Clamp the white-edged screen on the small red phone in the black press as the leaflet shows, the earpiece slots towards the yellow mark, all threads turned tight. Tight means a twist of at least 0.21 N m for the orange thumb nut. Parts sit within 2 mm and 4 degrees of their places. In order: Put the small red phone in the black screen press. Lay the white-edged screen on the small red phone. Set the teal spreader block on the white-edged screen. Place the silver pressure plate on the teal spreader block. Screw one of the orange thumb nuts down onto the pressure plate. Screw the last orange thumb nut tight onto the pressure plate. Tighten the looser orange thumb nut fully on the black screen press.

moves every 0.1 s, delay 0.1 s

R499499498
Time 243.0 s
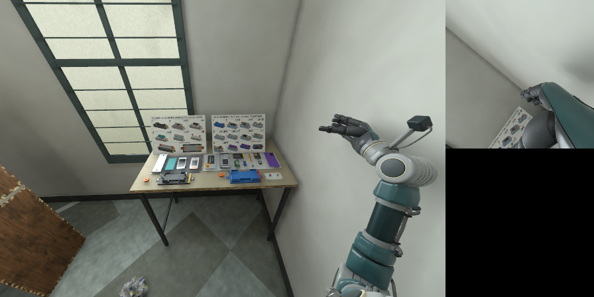C536 R593556366436503577577497564096t515488623i521606624m504606625r487607622l472604602e584626272 E477535

B502499502
B508496506
B516492511
B525488517
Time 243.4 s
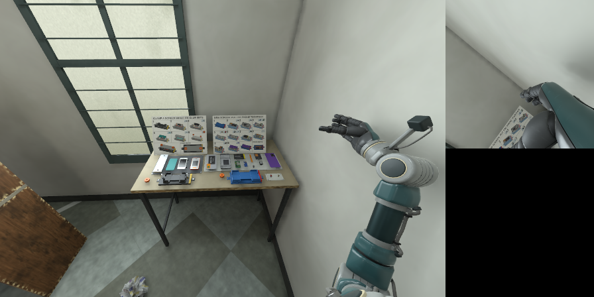C536 R594556366436503577577497564096t515488623i521606624m504606625r487607622l472604602e584626273 E477535

B533484523
B541481528
B547478532
B552476536
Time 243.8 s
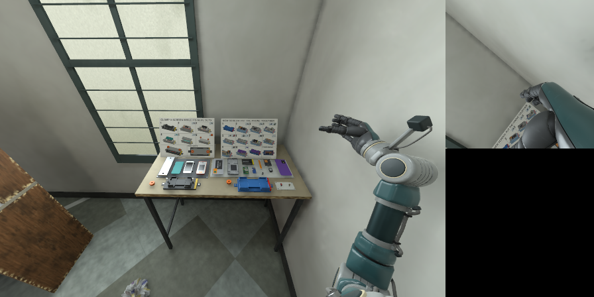C536 R594556366436503577577497564096t515488623i521606624m504606625r487607622l472604602e584626270 E477535

B556475539
B559474541
B561473542
B562472543
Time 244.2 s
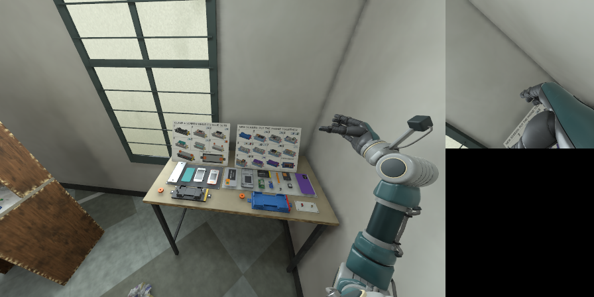C536 R593556366436503577577497564096t515488623i521606624m504606625r487607622l472604602e584626268 E477535

B562472543
B560473542
B557474539
B552476536
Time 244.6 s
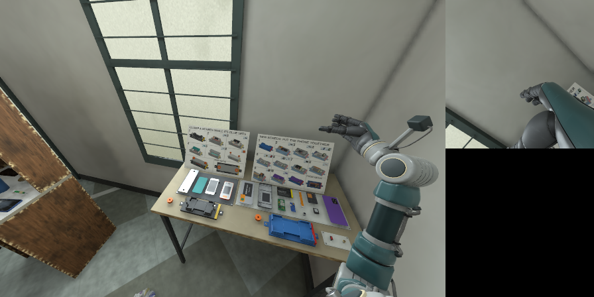C536 R593556366436503577577497564096t515488623i521606624m504606625r487607622l472604602e584626268 E477535

B547478533
B541481529
B534484524
B526488518
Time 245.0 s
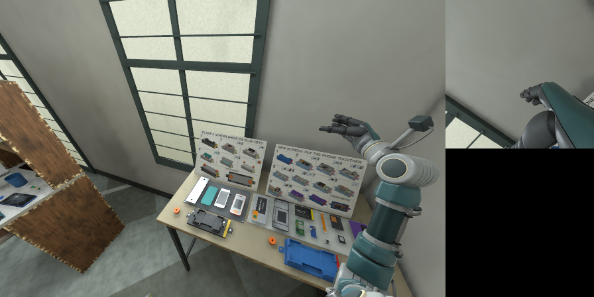C536 R593556365436503577577497564096t515488623i521606624m504606625r487607622l472604602e584626269 E477535

B518491513
B510495507
hold
hold
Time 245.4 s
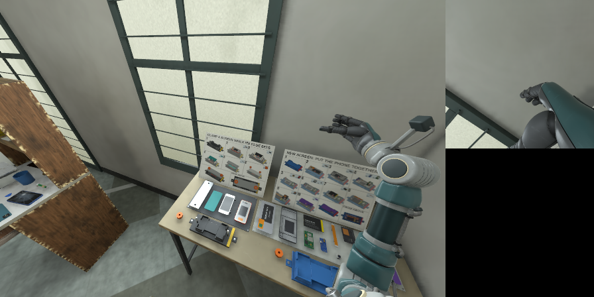C536 R593556365436503577577497564096t515488623i521606624m504606625r487607622l472604602e584626271 E477535

hold
hold
hold
hold
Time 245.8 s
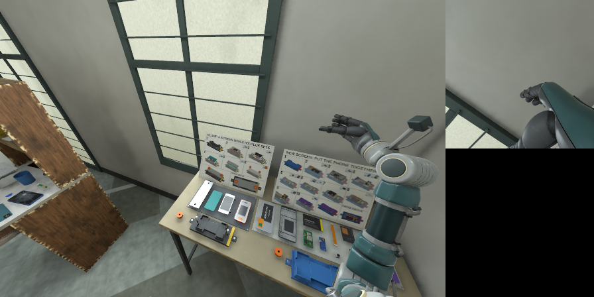C536 R593556366436503577577497564096t515488623i521606624m504606625r487607622l472604602e584626273 E477535

hold
hold
R499499498 E500502
E504519
E509546
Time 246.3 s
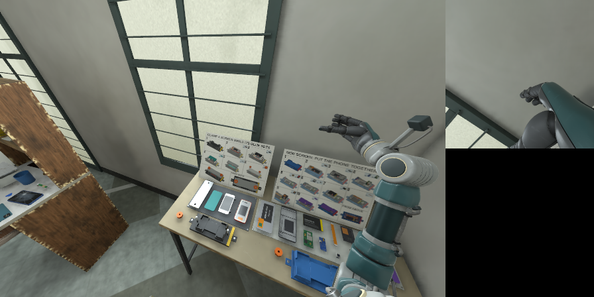C536 R594556366436503577577497564096t515488623i521606624m504606625r487607622l472604602e584626273 E477536

E514573
E516583
E513569
hold
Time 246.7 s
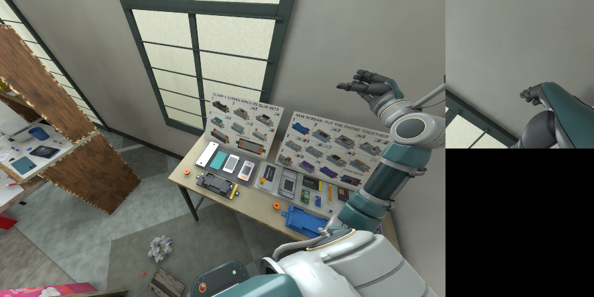C552 R601551364441503580580497560096t515488623i521606624m504606625r487607622l472604602e586621271 E480551

hold
hold
hold
hold
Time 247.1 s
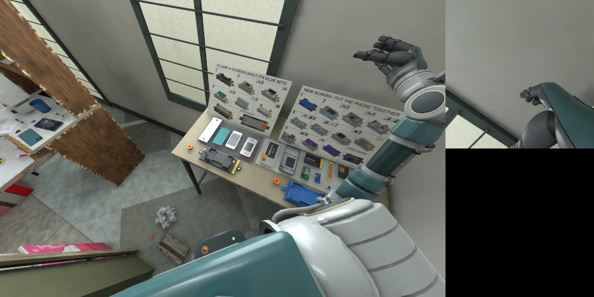C558 R603549363442503581581497558096t515488623i521606624m504606625r487607622l472604602e587619271 E482557

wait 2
R498500499500500499500
R495502502499500497500
R488506507498499492500
R479511513497498485500
R471518517496498479500
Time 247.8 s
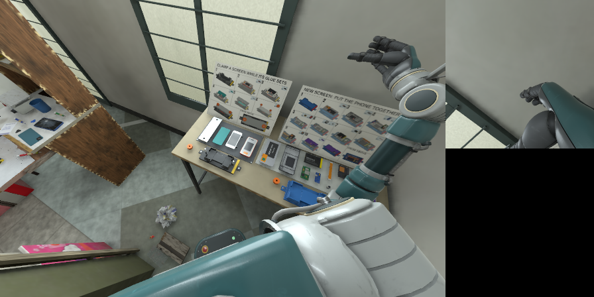C558 R600551366442509581581492559096t515488623i521606624m504606625r487607622l472604602e587619271 E482557

R463525520495497473500
R456532521495495468500
R449539521495492463500e505498492
R443547517495490460500e505498492
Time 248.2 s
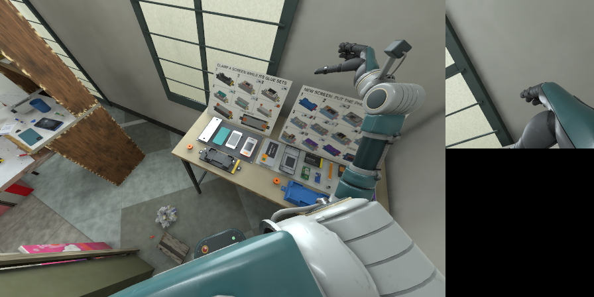C558 R585563374447538576568466564096t515488623i521606624m504606625r487607622l472604602e589618268 E482557

R439553512496488457500e507498490
R436558505498485456500e508497488
R435561497500482456500e508496487
R436562489501480458500e509496487
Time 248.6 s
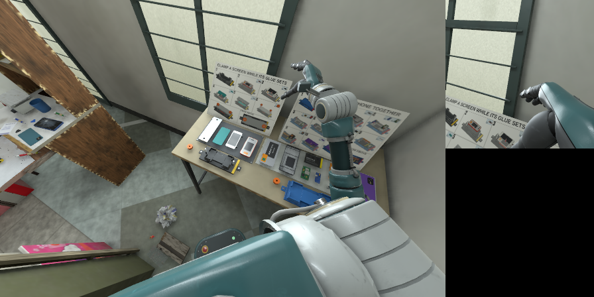C558 R561587379468568566525439575096t515488623i521606624m504606625r487607622l472604602e591617264 E482557

R439561481502479460500e509495488
R442559474503478463500e509495488
R447554469504478468500e508494488
R453548467504478472500e508494490
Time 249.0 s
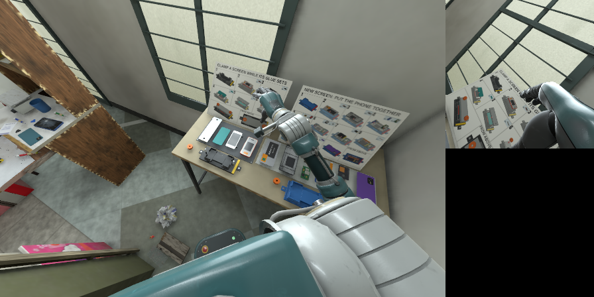C558 R537612371491578562466439571096t515488623i521606624m504606625r487607622l472604602e594616260 E482557

R461540467504480477500e508494492
R468532470504483482500
R476524475504487487500
R484516482502491492500
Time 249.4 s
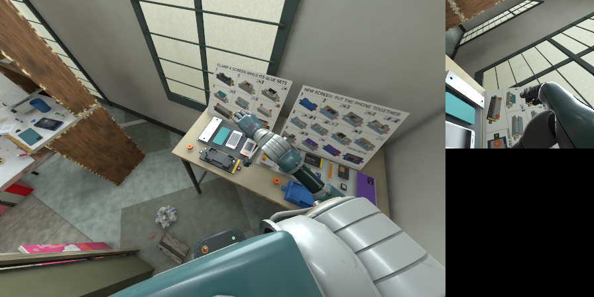C557 R522628359498575566432451554096t515488623i521606624m504606625r487607622l472604602e596615256 E482557

R491508490501495496500
R496502496
hold
hold
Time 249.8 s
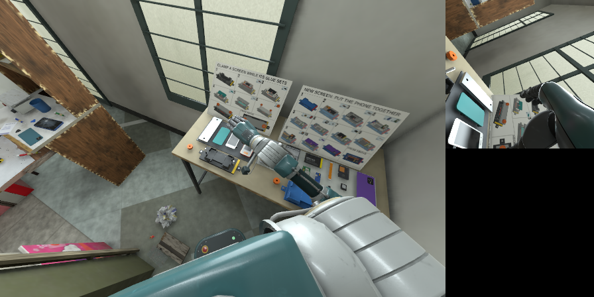C557 R519631356499574567426454549096t515488623i521606624m504606625r487607622l472604602e597614255 E482557

hold
hold
hold
R499498498
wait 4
Ri501500500r500495501
Rm501500500r500472499l501485506
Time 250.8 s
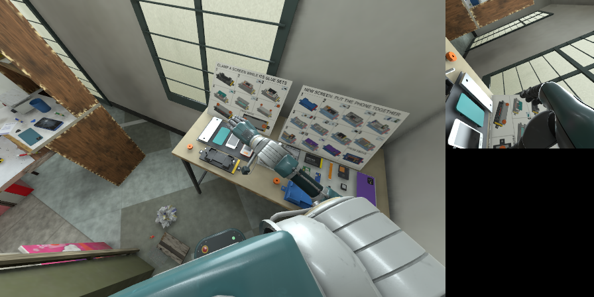C557 R519631355498574567426454549096t515488623i521606624m504606625r487607622l472604602e597614255 E482557

Ri502500500m502500500r501440477l505454502
Rr502441452l507437478
Rr504465447l506452454
Rl504480458
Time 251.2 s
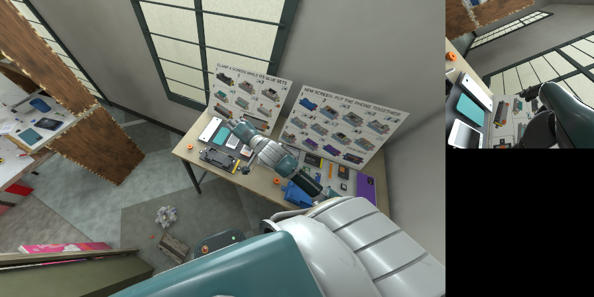C557 R519631355498574567426454549096t515488623i523605624m506606625r488549600l475559604e597614255 E482557

Rr500500488l501498479
R499500499r500500497l500501493
R501502500497499499500t500504501i501493501m500496500l501501496
R506509502491496498500t500510501i501487501m500490500
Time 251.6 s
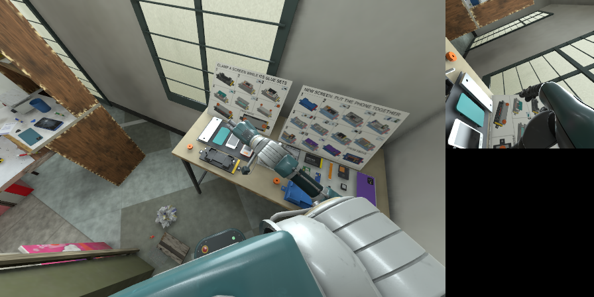C557 R519631355498574567426454549096t515488623i523606624m506606625r490540567l478538562e597614255 E482557

R512514504486494498500t500511501i500486501m500488500
R514516505483494497500t500512500i500495500m500488500
R514516505482494497500t500505500i500496500m500495500
R513516505482494497500i500501500m501500500
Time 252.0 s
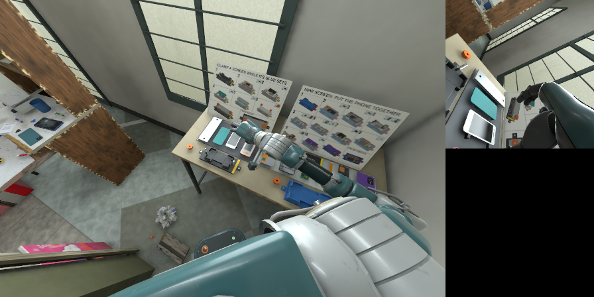C557 R523636357497585553422465551078t515500624i524592626m506594625r490540566l479539559e606602266 E482557

R514516505482494497500t500507501i500495500m500497500r500500499
R514516505483494497500t500502500i500499500m500499500r500501500
R514516505483495497500t500506500i500498500m500497500
R512517504482495497500t500498500i500501500
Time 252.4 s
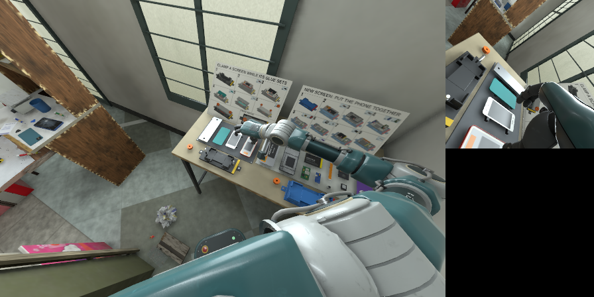C558 R529644358497595530416481551069t515506625i524589626m506591625r490540566l479539559e611586279 E482557

R510518504483494498500
R509521503486495499500
R508523502490496499500
R506522501493497499500r500499500
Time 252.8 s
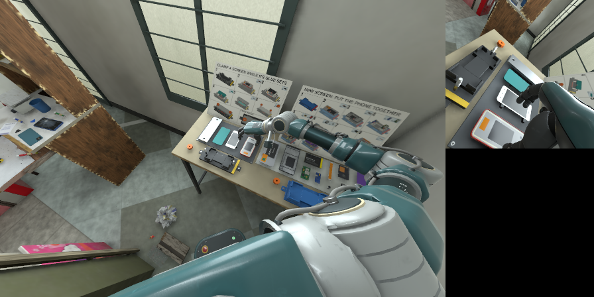C558 R534652360499600508412496547071t515504625i524590626m506590625r490541566l479539559e607586285 E482557

R504518500495498499500
R502509500
hold
R499499499
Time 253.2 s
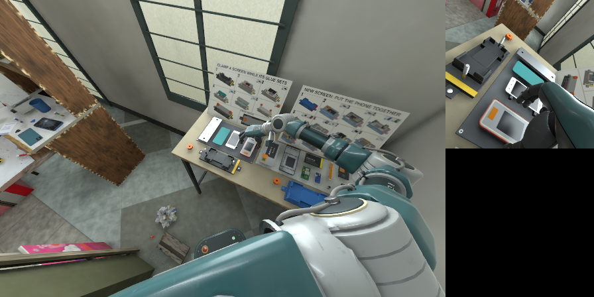C558 R536659360500600500410500544071t515504625i524590626m506590625r490540566l479539559e604591287 E482557

hold
R500502499
R501508502500501500500
R501513503
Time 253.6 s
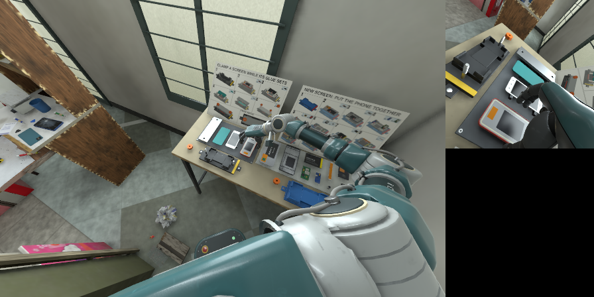C558 R536660361500600500410500545071t515504625i524590626m506590625r490540566l479539559e604591287 E482557

R501515503500501500500
R500515501
R500513499
R500509499
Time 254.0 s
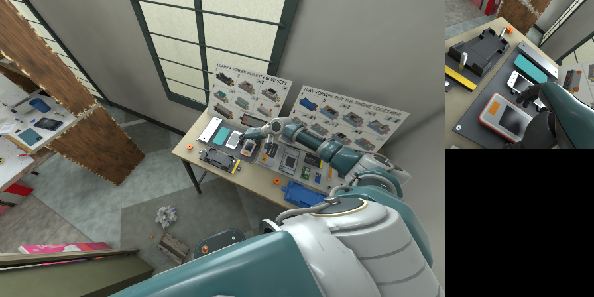C558 R537666362500600500411500546071t515504625i524590626m506590625r490540566l479539559e601594287 E482557

R499504499
hold
hold
Ri500499500m500498500
Rt500505500i500494500m500493500
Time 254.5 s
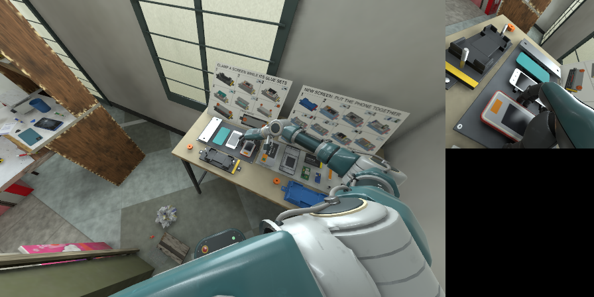C558 R537668362500600500411500546071t515504625i524590626m506590625r490540566l479539559e601596287 E482557

Rt500510500i500489500m500488500
Ri500489500
Rt500509500i500496500m500499500
Rt500500499m500499500
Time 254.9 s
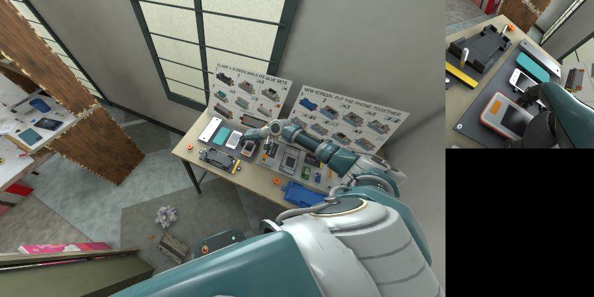C558 R537668362500600500411500546056t515510625i524581626m506581626r490540566l479539559e601596287 E482557

Rt500507499i499497499m500496499r500501498l500500499
Rt501512499i499492499m500491498r500500497l500500497
Rt501516499i499492499m500491498
Rt501519498i500490499m500490498r500500497
Rr500500497l501501498
R499497498l501501498
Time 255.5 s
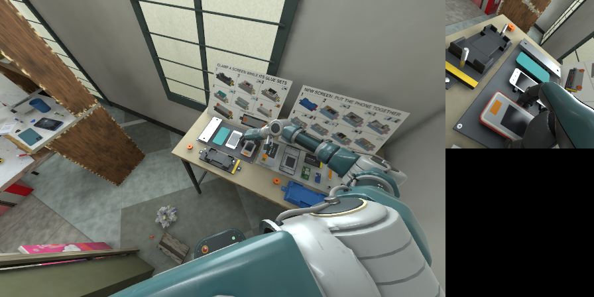C558 R537668362500600500411500546054t515511624i524580625m507579625r490540563l479539557e601596287 E482557

R499494498500501500500m499490498r500500497l501501498
R498485498500503500500l500500498
R496475498500506500500
R491469496501511500500r500501497l500500498
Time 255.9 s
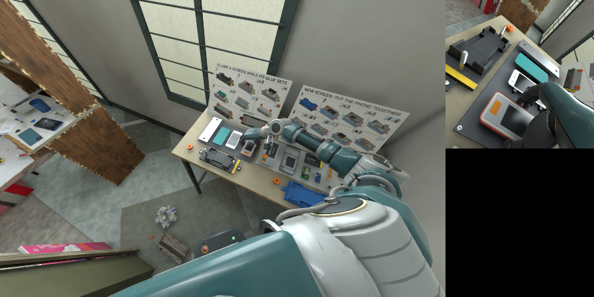C558 R537666362500600499412500547054t515511624i524579625m506579625r490540560l479540554e602594287 E482557

R485470494501516500500
R482479492500518500500
R483489493499519500500i499491499r500501499l500501499
R484496494499519500500
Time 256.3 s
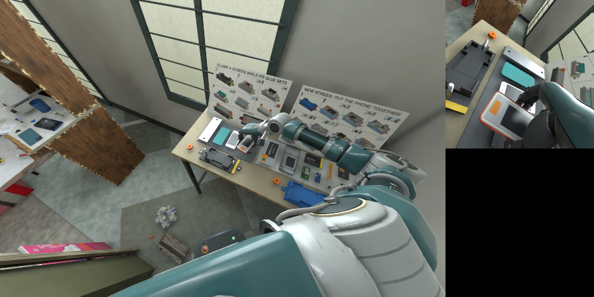C558 R532655360500600500423500564054t515511624i524579625m506579625r490541557l479540552e605590286 E482557

R483497494500519500500
R482498494500519500500r499501499l500501499
R481498493500519500500
R481499494500519499500
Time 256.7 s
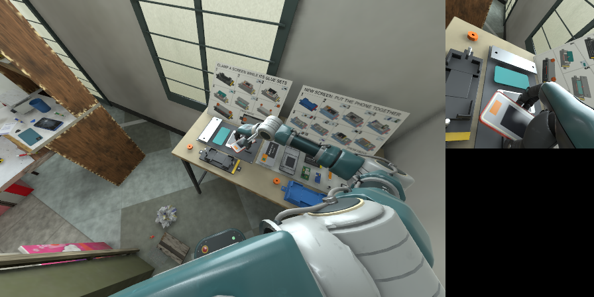C558 R525654358500600499443500582054t515511624i524579625m506579625r490542556l478542551e602596285 E482557

R480499494501519499500
R480499494501519500500
R481499493500519500500
R482499493500519500500
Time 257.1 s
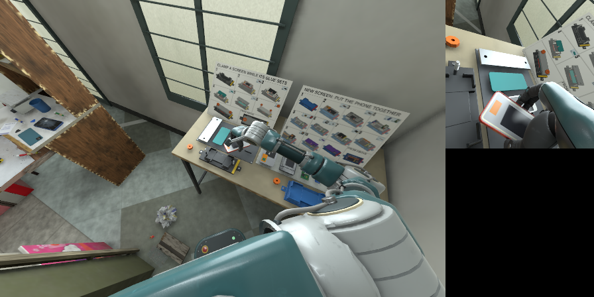C558 R518654356500600500467500594054t515511624i524579625m506579625r490542556l478542551e594607284 E482557

R481499494500518499500
R480498494500518499500
R480498494500519499500
R481499493500519500500
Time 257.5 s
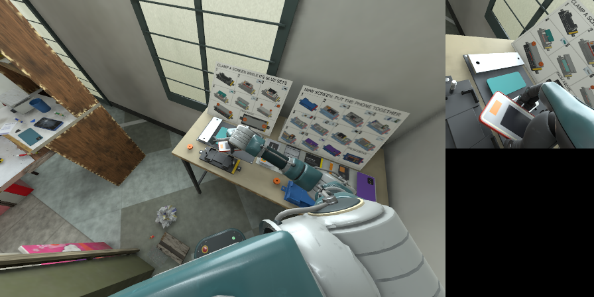C558 R511654354500600499493501600054t515511624i524579625m506579625r490542556l478542551e582616284 E482557

R482500493501519500500e470514503
R483501492501519500500
R484502491500518499500
R484507488500516499500
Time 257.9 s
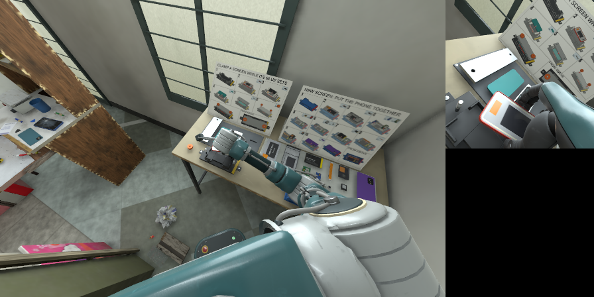C558 R504654351499600500521500598054t515511624i524579625m506579625r490542556l478542551e569623285 E482557

R483510484500513500500
R486513483500510500500
R491511485500507500500
R496508490500504499500
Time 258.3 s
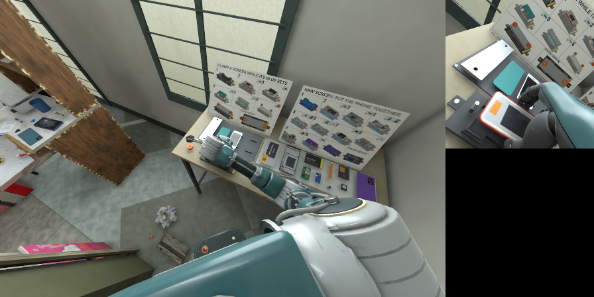C558 R498658346500600500540500592054t515511624i524579625m506579625r490542556l478542551e559628282 E482557

R498503496
hold
hold
hold
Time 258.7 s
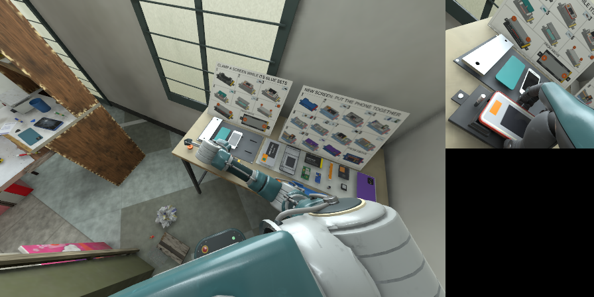C558 R497660344500600500543500590054t515511624i524579625m506579625r490542556l478542551e557629281 E482557

R501500498
R503501498500501500500
R503503499
R501504499
R500505499
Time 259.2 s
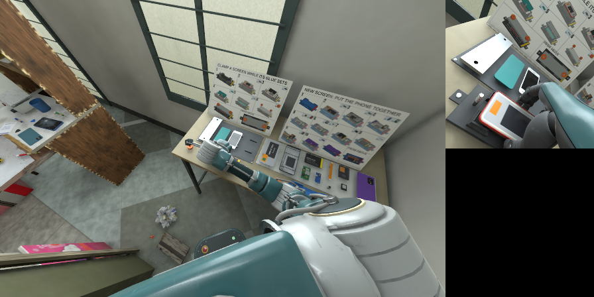C558 R498661344500600499544500590054t515511624i524579625m506579625r490542556l478542551e557629280 E482557

R499505499
R499505499
R500505498
R500505498
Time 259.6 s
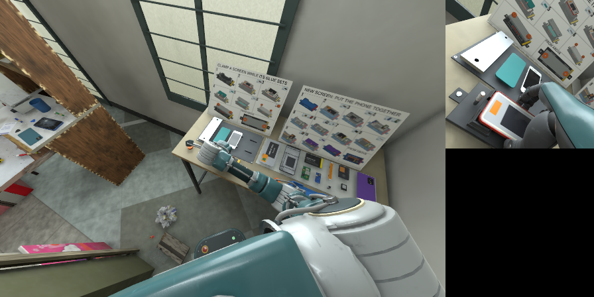C558 R498663344500600499544500590054t515511624i524579625m506579625r490542556l478542551e557629279 E482557

R500505499
R499505499
R499505499
hold
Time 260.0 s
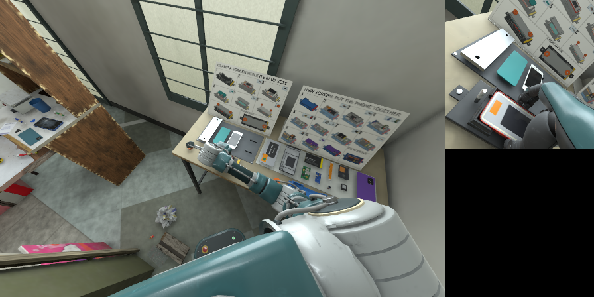C558 R498666344500600499544500590054t515511624i524579625m506579625r490542556l478542551e558629279 E482557

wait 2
R499500499t500511499i499494499m500494499
Rt500502500i500499500m500499500
Rt500499500i500501500m500501500
Rt500499500i500502500m500502500
Rt500498500i500502500m500502500
Rt500498500i500503500m500503500
Rt500495500i500507500m500507500r500499502l500499502
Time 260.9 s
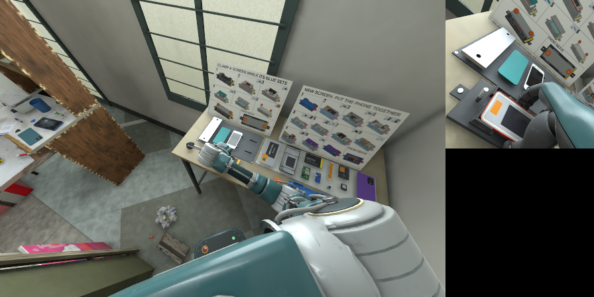C558 R498667344500600499544500590059t515508624i524582625m506581625r490542556l478542551e557630278 E482557

Rt500497500r500499503l500499503
Rr500499507l501498506
Rr500499506l501499503
R500496499l501498504
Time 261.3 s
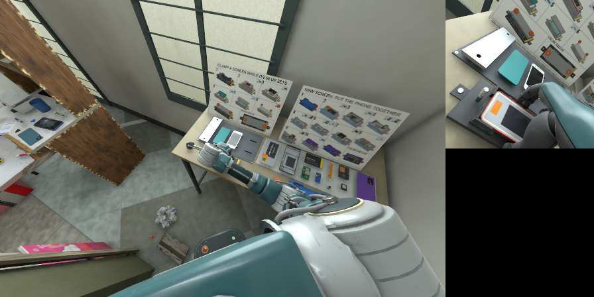C558 R498667344500600499544500590068t515505624i524588625m506588625r490541561l478540555e557630278 E482557

R500486499r500500502l501499503
R500476499t500501500r500500502e502496508
R500471499r500500502l500500502
R500475499500500500500r500500502
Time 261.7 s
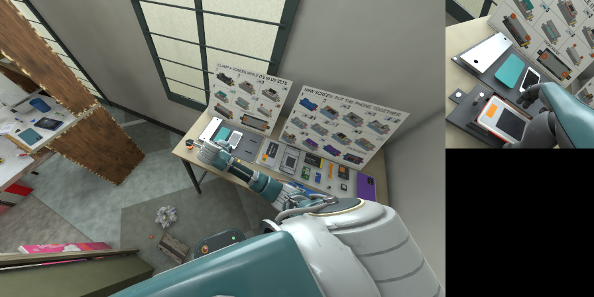C558 R498660344500600500544500590068t515505624i524588625m506588625r490540565l479539559e558629280 E482557

R499485499
R499495498
hold
hold
hold
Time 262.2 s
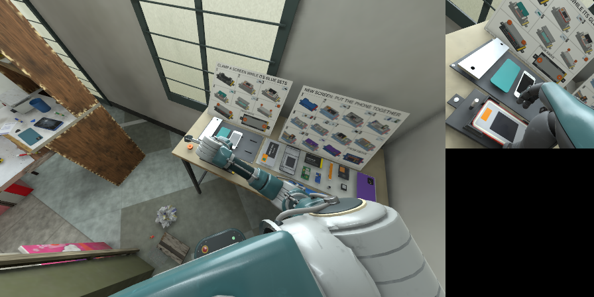C558 R498655343500600500544500590068t515505624i524588625m506588625r490540566l478539559e557628282 E482557

hold
R499500499
hold
R499500499
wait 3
Rt500497501i498504501m500491498
Rt500491500i496511500m499473486
Rt500486499i493515499m499458463
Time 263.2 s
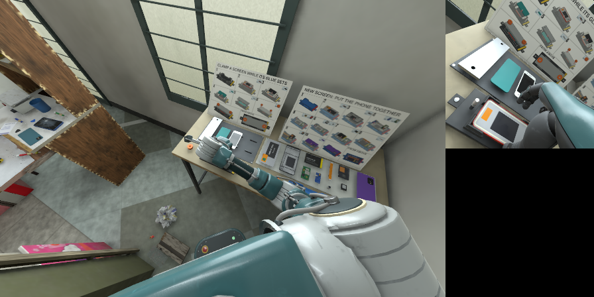C558 R498655344500600499544500590068t515504625i523591626m506583624r490540566l478539559e557628282 E482557

Rt500486498i493512498m500467456
Rm501483468
Ri498502499m501496487
Rm501499494
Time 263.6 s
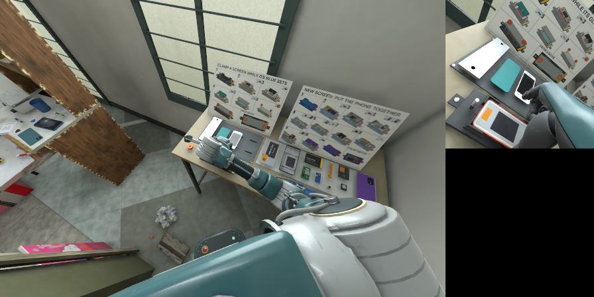C558 R498655344500600499544500590071t515488623i515605624m506544579r490540566l478539559e557628282 E482557

Rm500500495
hold
R500500499500499500500t500507502i500497501
R502499503500492500500t500513501i500492501
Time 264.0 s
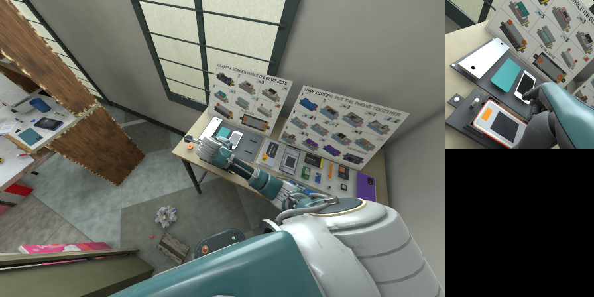C558 R498655344500600499544500590071t515488623i515604624m506543574r490540566l478539559e557628282 E482557

R505499507500485500500t500515500i500488501
R507499509500482500500t500511497i500490500
R507500509500481500500t500509492
R506500509500481500500i500494490
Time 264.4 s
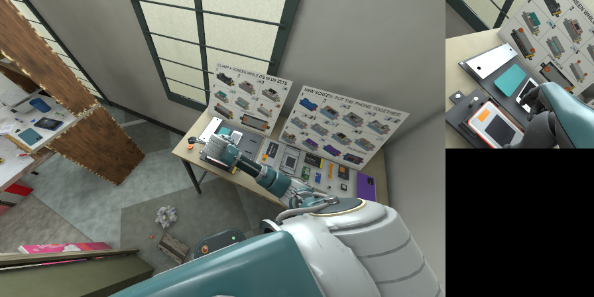C558 R500655347500600499525501597047t515504623i515590626m506543574r490540566l478539559e563626283 E482557

R506500509501481500500i500491485e527486506
R506499509501481501500t500505492i500497492
R507499509500481501500t500504492i500497492
R507499509500481500500t500504497i500498501
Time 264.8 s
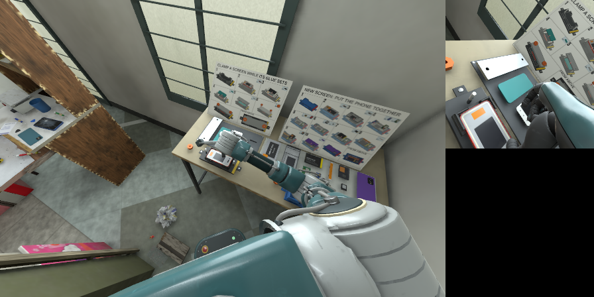C558 R502655351500600500497500600037t515511614i515583615m506543574r490540566l478539559e574621285 E482557

R506500510500481500500t500501498i500498497
R506500510500481500500i500500498
R506499510500481500500t500500498
R507499509500481500500
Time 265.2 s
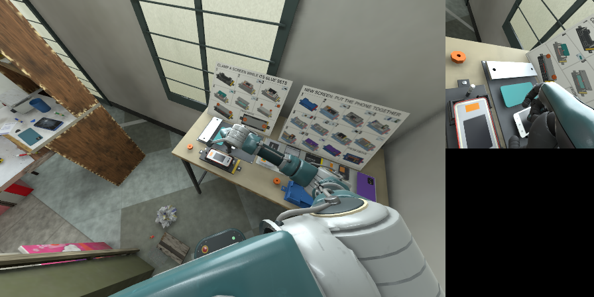C558 R505655356501600500470500595033t515514610i515580611m506543574r490540566l478539559e582614288 E482557

R506500508500481501500
R506500509500481501500
R506500509500481500500
R507501509500481500500
